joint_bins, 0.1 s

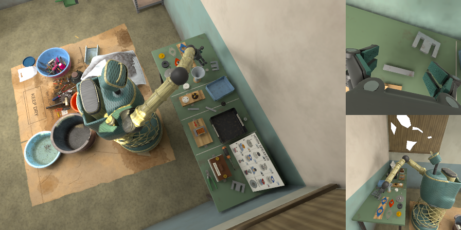R joints 130 -9 44 89 98 44 91, 827 217 66, 57 0 -82, 0 -100 1, 112. Torso joints 486. Base. Camera 267 -707 1648, 7 30 -95, 95 -32 -3

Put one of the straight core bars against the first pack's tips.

128 128 128 128 127 128 129 255 128 128 128 128
